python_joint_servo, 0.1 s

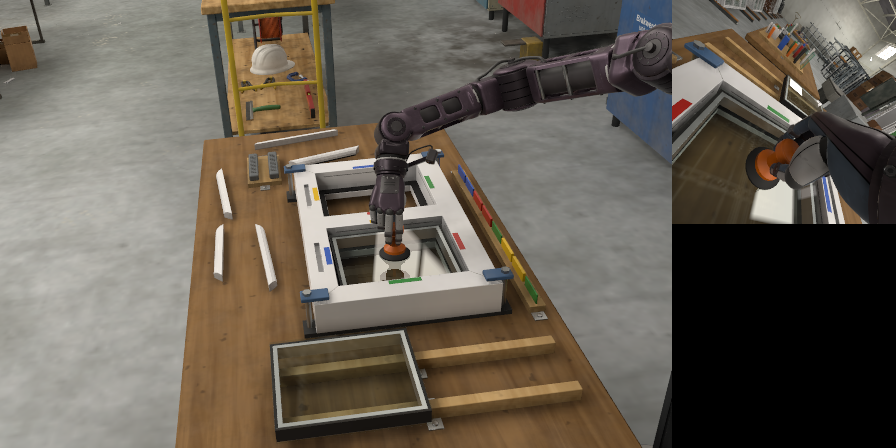R joints 30 65 -37 74 111 -63 -75, 465 -370 941, 6 6 -100, 49 87 8, 12, tips 12 26 103, 20 51 105, 3 50 105, -9 36 47, -18 35 43. Torso joints 770. Base. Camera 959 675 1675, -29 -80 -52, -93 37 -5
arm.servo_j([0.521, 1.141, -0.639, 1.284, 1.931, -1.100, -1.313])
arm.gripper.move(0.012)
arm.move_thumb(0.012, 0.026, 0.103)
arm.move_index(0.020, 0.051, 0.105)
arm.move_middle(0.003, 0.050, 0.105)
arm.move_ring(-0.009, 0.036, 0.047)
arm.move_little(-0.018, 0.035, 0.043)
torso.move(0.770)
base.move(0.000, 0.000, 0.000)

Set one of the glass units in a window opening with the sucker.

arm.servo_j([0.522, 1.149, -0.637, 1.293, 1.933, -1.102, -1.307])
arm.gripper.move(0.000)
arm.move_thumb(0.017, 0.061, 0.084)
arm.move_index(0.016, 0.028, 0.094)
arm.move_middle(0.004, 0.032, 0.094)
